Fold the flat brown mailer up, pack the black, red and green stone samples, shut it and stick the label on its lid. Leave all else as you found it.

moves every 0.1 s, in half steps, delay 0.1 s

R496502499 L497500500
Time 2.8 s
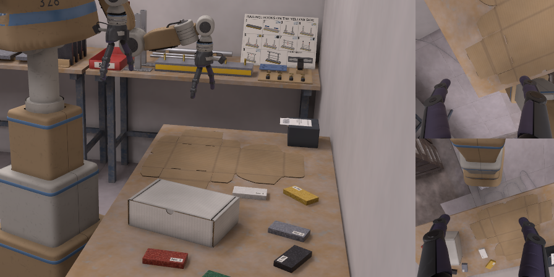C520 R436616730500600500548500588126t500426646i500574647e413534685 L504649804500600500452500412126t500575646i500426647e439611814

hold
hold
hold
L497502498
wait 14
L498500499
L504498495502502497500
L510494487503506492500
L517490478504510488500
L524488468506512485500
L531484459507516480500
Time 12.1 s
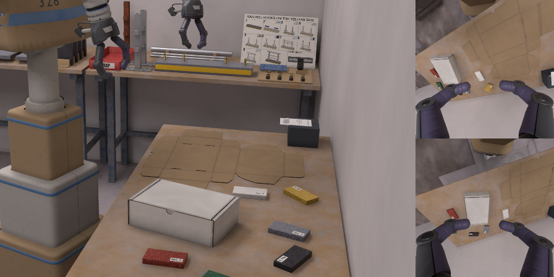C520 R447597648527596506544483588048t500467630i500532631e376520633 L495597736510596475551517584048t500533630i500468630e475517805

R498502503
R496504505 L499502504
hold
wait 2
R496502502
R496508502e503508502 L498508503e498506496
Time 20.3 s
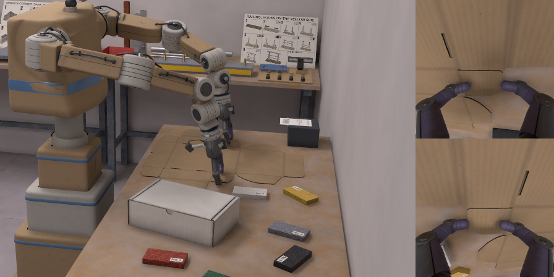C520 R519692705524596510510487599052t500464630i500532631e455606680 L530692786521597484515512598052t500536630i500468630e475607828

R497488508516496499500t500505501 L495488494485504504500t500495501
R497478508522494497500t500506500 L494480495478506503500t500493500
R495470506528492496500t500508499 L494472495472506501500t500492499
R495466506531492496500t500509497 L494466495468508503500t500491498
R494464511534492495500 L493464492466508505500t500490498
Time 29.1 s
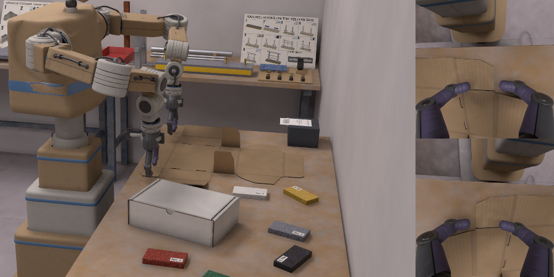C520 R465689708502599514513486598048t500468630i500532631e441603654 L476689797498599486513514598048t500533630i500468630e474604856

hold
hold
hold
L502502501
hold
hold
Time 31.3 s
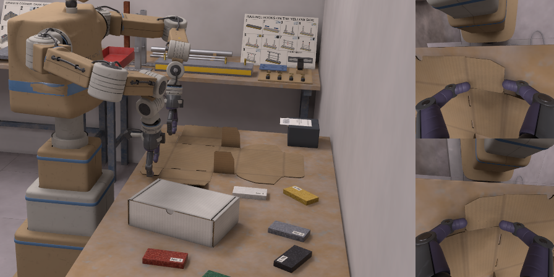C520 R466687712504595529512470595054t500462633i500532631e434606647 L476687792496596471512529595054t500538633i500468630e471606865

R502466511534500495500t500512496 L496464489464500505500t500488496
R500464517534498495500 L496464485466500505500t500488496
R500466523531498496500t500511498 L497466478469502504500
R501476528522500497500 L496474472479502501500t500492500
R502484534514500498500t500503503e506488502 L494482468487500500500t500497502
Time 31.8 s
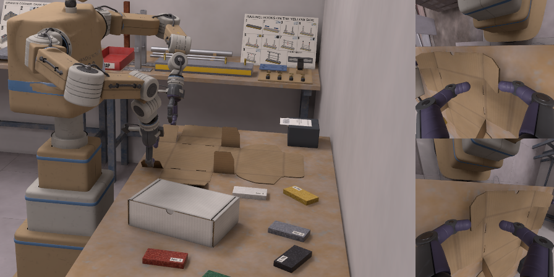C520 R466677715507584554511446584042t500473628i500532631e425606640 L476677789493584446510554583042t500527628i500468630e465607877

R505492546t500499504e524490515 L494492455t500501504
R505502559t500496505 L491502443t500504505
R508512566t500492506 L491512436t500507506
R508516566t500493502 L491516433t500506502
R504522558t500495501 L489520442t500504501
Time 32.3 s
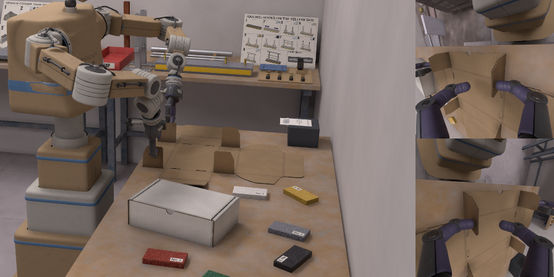C520 R468676729507582557511443581044t500472632i500532631e434608647 L474676775493582444510557582044t500528632i500468630e470610866

R503530550t500496501 L489530452t500503501
R501536538 L492536464
R501538528t500498500 L495538474t500502500
R501536518t500498500 L496536482t500502500
R499528512 L497528490t500502500
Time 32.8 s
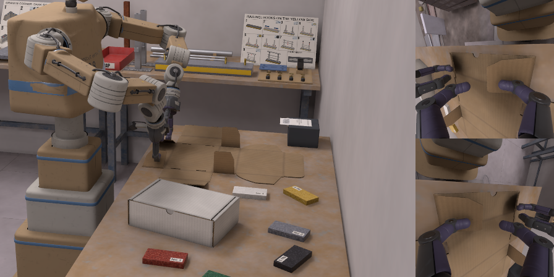C520 R469685740507582557510443581049t500467632i500532631e439614655 L472685764493582443510557582048t500532632i500468630e472617856

R500520507 L498520496
R500522507 L498522496
hold
R499516504t500500502 L498516499t500501502e500498507
R498502499 L499502504t500501502
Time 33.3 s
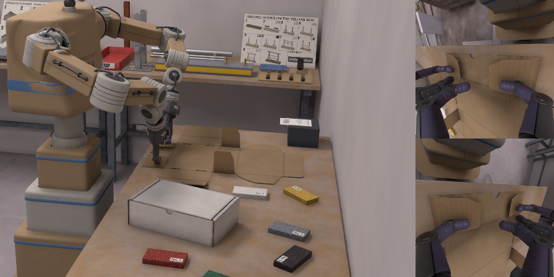C520 R469686741507584554511445583048t500467631i500532631e441614656 L472686764494584446510555583047t500532630i500468630e473616854

R497484490t500500502 L500484510t500501502
R495468481e483468472 L500468523
R492460471 L499460532
R491468463 L500468540
R491478456500500500500t500500498 L503478545500500500500t500500498
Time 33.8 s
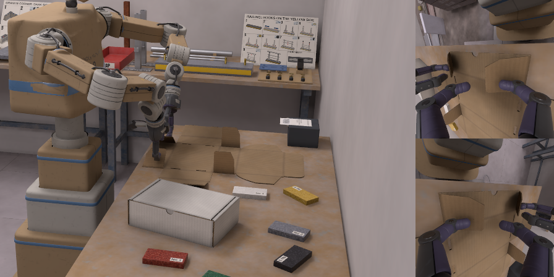C520 R469679736507582557511443581048t500467633i500532631e436609649 L473679769493582443510557582048t500532632i500468630e471611863

R494492455492500501500 L505492546508500499500
R495506461480500503500 L506498542517500498500
R492514474472500504500t500504499i500492498 L503466525
R490516490466498505500i500495500 L504428505506504499500
R488516496465500503500i500496500 L508438496502514494500
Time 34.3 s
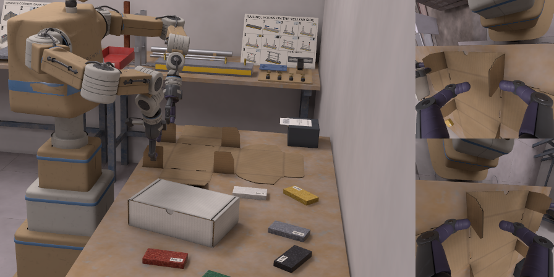C520 R467679726506590543512456589043t500469631i500529630e438604651 L475672778494586450511550586048t500532631i500468630e471603866

R490516497465500503500t500503500 L510466493500524487500e508456486
R490516497465500506500t500507498i500492497 L512482491498530483500
R488516499465500506500t500505500i500496500e546456575 L513488490498532483500
R488516499465500503500i500496501e544448584 L514490488499534482500
R490514497468500503500t500502501e535456579 L516492489499532482500
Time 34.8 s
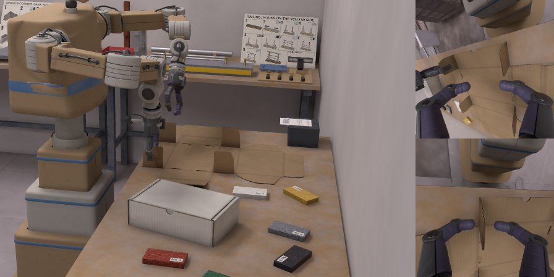C520 R464683724501599513513487598029t500477630i500522629e451596670 L478663776493587451538548579048t500532631i500468630e472596862

R492510497479500501500t500500499i500497499e520470553 L516492489499532482500
Rt500507496i500486494e506480522 L514490488498530483500
Rt500502499i500496499 L508494493498518489500
Rt500500501i500503502
L498502499
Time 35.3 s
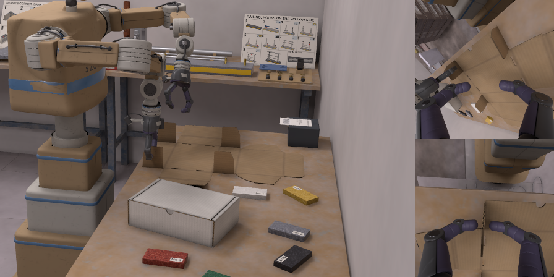C520 R463685723500600500513500599017t500481628i500515628e454594677 L482661774493587452561542567048t500532631i500468630e473593860

hold
hold
Lt500505505i500495506
Lt500517513i500482514
Lt500532515i500468515
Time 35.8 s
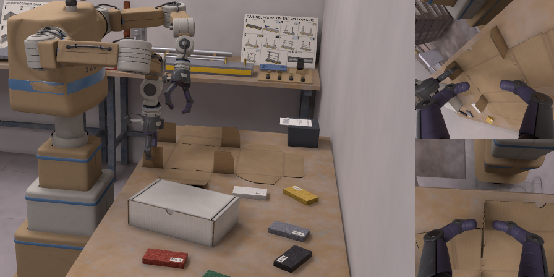C520 R463685723500600500513500599025t500479630i500521631e454594677 L482661774493587452561542567062t500539637i500461638e473593860

Lt500531510i500466509
Lt500521503
Lt500512499i500490500
Li500497500
hold
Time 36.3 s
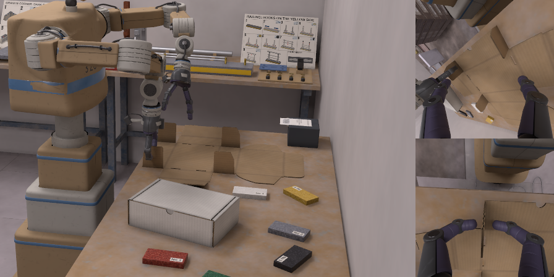C520 R463685723500600500513500599025t500479630i500521631e454594677 L482661774493587452561542567126t500574646i500426646e473593860

L500504497500502500500t500495500i500507500
L506508482499514492500t500487500i500512500
L513512462499528484500t500488500i500511500
L515514454499532482500t500490500i500509500
L516514452499534482500t500500501i500504501
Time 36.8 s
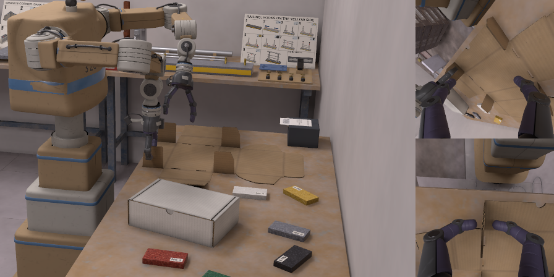C520 R463685723500600500513500599025t500479630i500521631e454594677 L485663767493587452575536555105t500561646i500439647e475593852

L517514455499532482500t500503500i500503500
L517514455497534480500t500501499
L517514455497534480500t500497499
L517516455497532480500t500498500i500502500
L517516455497532480500t500493501i500510501
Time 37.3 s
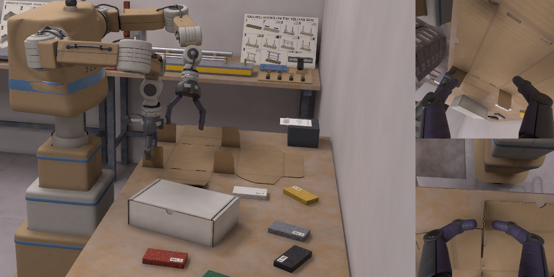C520 R463685723500600500513500599025t500479630i500521631e454594677 L490666754493588453594522527101t500560646i500442647e476593837

Rt500505500i500495500 L517514455497532480500t500497500i500503500
L515514456497532480500t500493500i500509500
Ri500495500e499480502 L515514456497534480500t500502499i500494499
Rt500503500i500495500 L514518458499534479500t500503500
R498500503500502500500i500495500e499478504 L512526464499530482500
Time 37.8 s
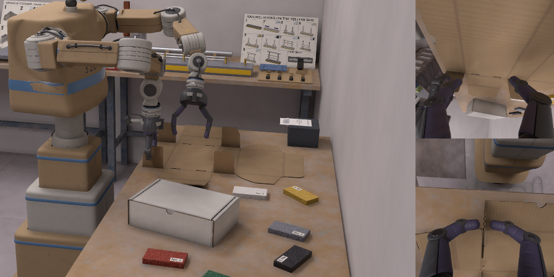C520 R463685723500600500513500599014t500484630i500515631e454593677 L495670742493588454600505495096t500557646i500445647e474594822

Rt500503500i500495500 L508556476498518489500
R499502502t500503500i500495500 L504586488
Rt500503500i500495500 L501582496
R499502502t500504500i500495500 L499560502
Rt500504500i500495500 L498540503
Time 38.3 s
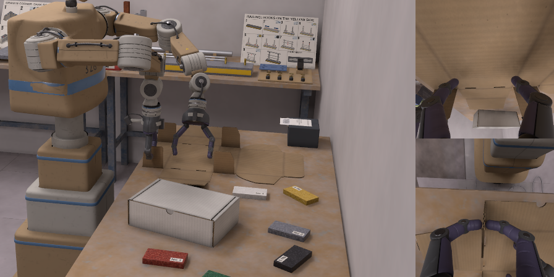C520 R463685723500600500513500599002t500489630i500508631e454591678 L496687738493588454599501487100t500559646i500442647e471605814

Rt500504500 L498530503
Rt500500499i500497498 L498522503
R503502500t500502497i500494495
R517492498500500503500t500505496i500490493 Lt500501500i500502501
R531480496500500503500
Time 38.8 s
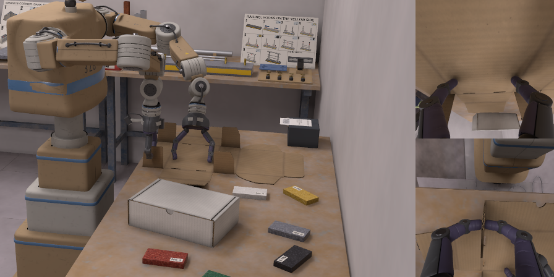C520 R464684723499600500513500599000t500490629i500506630e454591678 L496689738494588453599500487101t500558646i500440646e471607814

R542480494500500503500t500506497
R548486493500500503500 Li500503502
R552494494500500503500i500490495 Lt500501500
R552500494499500504500 Li500503502
R550510493
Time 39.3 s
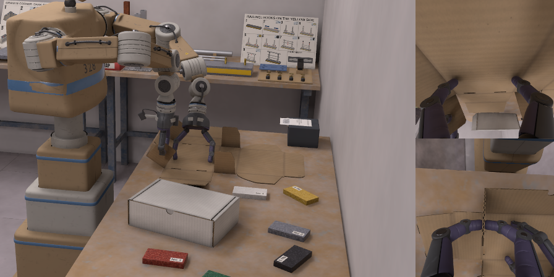C520 R476681722495600501513500599000t500490629i500505630e454590680 L497689738494588453599500487101t500559646i500441646e471607813

R549518492500500503500
R543526493
R536530495500500500500 Lt500500501
R522520497
R507506498
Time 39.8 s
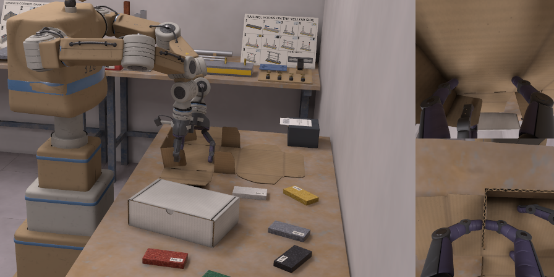C520 R485686720493600501513500599000t500490629i500505630e456594686 L497689738494588453599500487101t500559646i500442646e471607813

R487490500
R470476503500500497500
R459474504498500496500e491466473 Lt500499501
R458480506498500496500e490468483
R470490503
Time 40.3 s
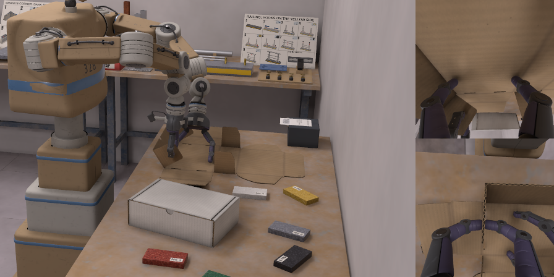C520 R479681721496600501513500599000t500490629i500505631e455590682 L497689738494588453599500487101t500559646i500441646e471607814

Li500504502
R498498499 Lt500500499
hold
hold
Li500505501
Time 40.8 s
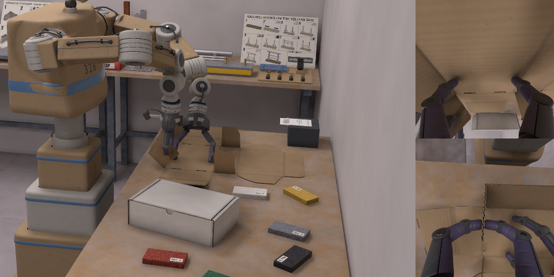C520 R477680721496600500513500599000t500490630i500505631e454589680 L497689738493588453599501487101t500559645i500441647e471607814

R496500502t500503498i500495496 Lt500500501
R492500501t500500499i500499500 Lt500499501
R492500501t500498500i500502500
R494500501t500496500i500504500
R516504499501500496500t500490500i500513499
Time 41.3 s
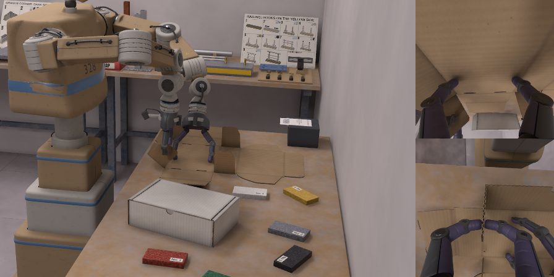C520 R476680721496600500513500599003t500488630i500507631e454589680 L496689738493588453599500487101t500559646i500442646e471607814

R552508494498500489500t500487500i500515499
R580510490496500485500t500493500i500511500 Lt500498501
R588510489498500483500
R588510489499500482500t500501500
R590510488497500480500t500501500 Li500505502
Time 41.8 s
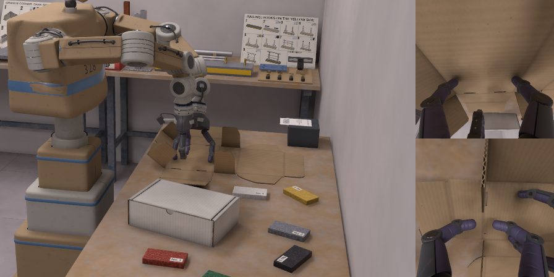C520 R496682719508600499513500599027t500478630i500521631e456591685 L497689738494588453599500487101t500559646i500441646e471607814

R590508488497500480500
R587508488496500482500
R588510489497500480500
R586510490499500482500 Li500506502
R569506492499500484500
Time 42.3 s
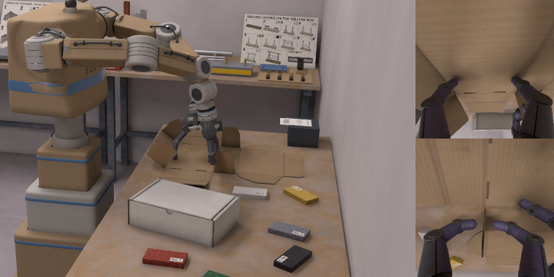C520 R520684716524597497513500599026t500478630i500521631e458597696 L497689738494588453599500487101t500559646i500441647e471607814

R532504497
hold
hold
R498502499498500499500t500505500i500495500 Li500506501
hold
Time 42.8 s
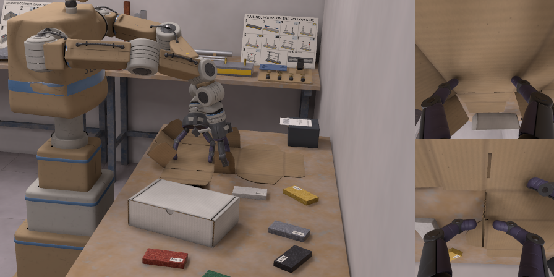C520 R525684715527596496513500599024t500480630i500520631e458599699 L497689738493588453599500487101t500559646i500441647e471607814

Ri500495500
Rt500503500i500495500 Lt500498501i500507501
Ri500495500
Rt500503500i500495500
Rt500503500i500494500 Li500507502
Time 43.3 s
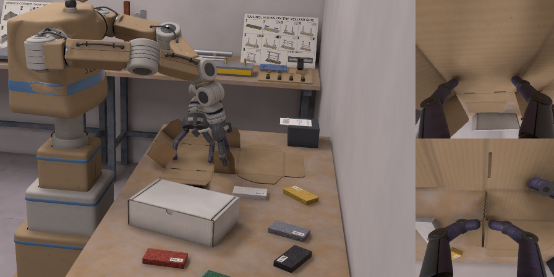C520 R525684715527596496513500599011t500485630i500512631e458599699 L497689738494588453599500487101t500559646i500442646e471607814

Rt500504500i500494500
Rt500504500i500494500
Rt500504500i500495500
Rt500504500
Rt500502498i500494496 Lt500498500
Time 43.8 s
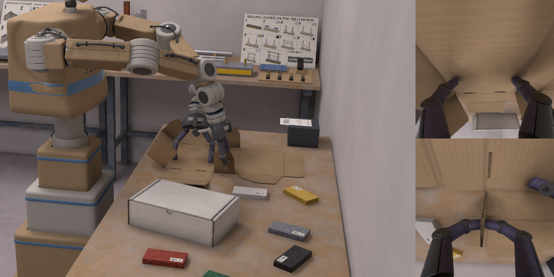C520 R525684715527596496513500599000t500490631i500506632e458599699 L497689738494588453599500487101t500559646i500441646e471607814

Rt500505495i500489491
Rt500508493i500484488 Li500508502
R497500500
Rt500509495
hold
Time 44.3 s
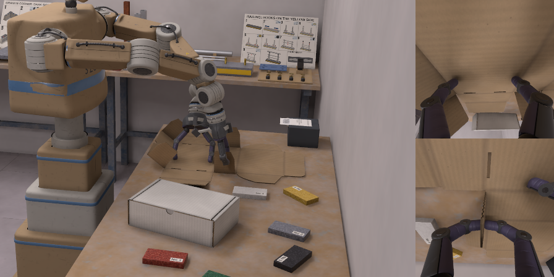C520 R525685715527596496513500599000t500491629i500505630e458599699 L497689738494588453599500487101t500559646i500441646e471607814

hold
Lt500497501
hold
Li500509502
R498502499
R488496499e499478492
R473484502500500497500e497458468
R458480503499500494500
R448484506499500494500
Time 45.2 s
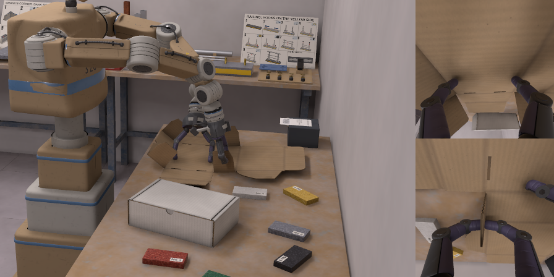C520 R522682716529596496513500599000t500491630i500506631e457594692 L497689738494588453599500487101t500559646i500441646e471606814

R447492507499500494500
R444500508498500496500 Li500510502
R444508508498500496500
R447518507501500496500
R449528504500500497500
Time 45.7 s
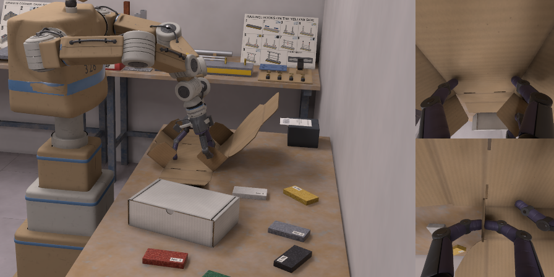C520 R509681717535593495513500599000t500491630i500505630e455591683 L497689738493588453599500487101t500559646i500441646e471607814

R454536505498500499500
R465532503498500499500 Li500510502
hold
R490510500
Li500511502
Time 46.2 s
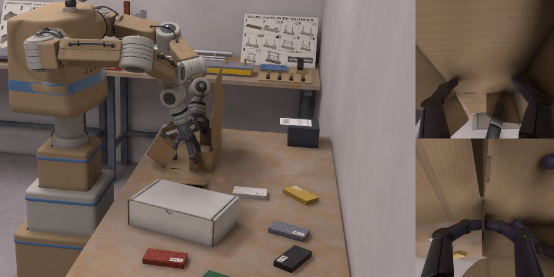C520 R502685718538592495513500599000t500491630i500505630e455594682 L496689738493588453599500487101t500559646i500441647e471607814

R501500498
R512488497500500503500
R525480497502500504500
R534480495501500506500
R538484493499500504500
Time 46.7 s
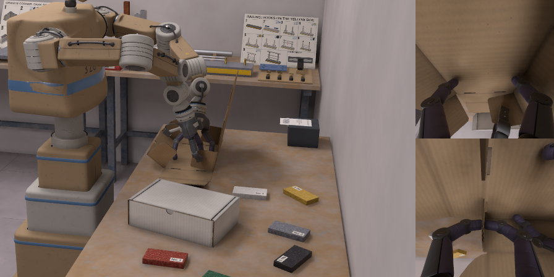C520 R505683718536593496513500599000t500491630i500505630e455592682 L496689738493588453599500487101t500559646i500442647e471607814

R540490493499500504500
R534494495500500503500
hold
hold
hold
